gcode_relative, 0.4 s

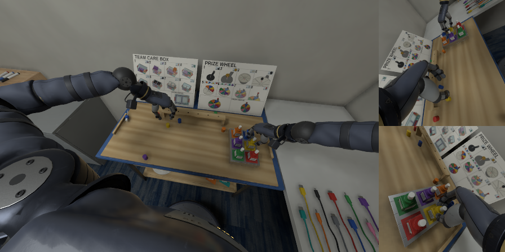R 531 -134 96, 0 0 -100, 64 77 0, 17, tips 14 31 123, 24 62 125, 6 63 125, -10 43 56, -22 42 51. L 430 281 192, 0 0 -100, -57 82 0, 34, tips 15 -22 125, 23 -71 125, 6 -71 126, -10 -40 66, -22 -39 60. Base. Head 23 53. Camera 119 30 625, 56 24 -79, 39 -92 0

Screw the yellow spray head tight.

T1 G91 G1 X0.2 Y-0.8 Z0.8 A0.0 B0.2 C-9.8 S1.6
T1 M100 (thumb) 0.0 2.3 -1.1
T1 M100 (index) -0.9 -2.0 -1.0
T1 M100 (middle) 0.0 -1.0 -1.1
T1 M100 (ring) -0.9 0.7 0.1
T2 G91 G1 X0.0 Y0.0 Z0.0 A0.0 B0.0 C0.0 S34.3
